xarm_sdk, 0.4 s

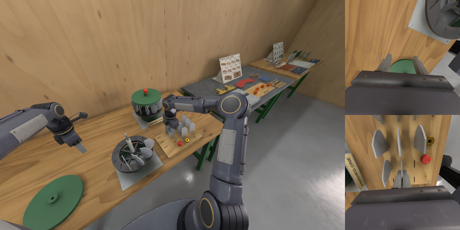R 529 -196 92, 0 -1 -100, -97 -25 0, 2. L 513 284 177, 0 -1 -100, -86 -51 1, 60. Base. Camera 52 -29 672, 70 -26 -66, -35 -94 0
right.set_servo_cartesian([529.5, -195.9, 92.4, 180.0, -0.6, -75.6])
right.set_gripper_position(16)
left.set_servo_cartesian([512.8, 283.9, 176.7, 179.6, -0.4, -59.5])
left.set_gripper_position(464)
base.move(0.0, 0.0, 0.0)

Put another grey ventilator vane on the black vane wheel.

right.set_servo_cartesian([524.5, -174.0, 137.4, 180.2, -0.1, -70.2])
right.set_gripper_position(1)
left.set_servo_cartesian([512.7, 283.8, 176.7, 179.6, -0.4, -59.5])
base.move(0.0, -0.1, 0.0)
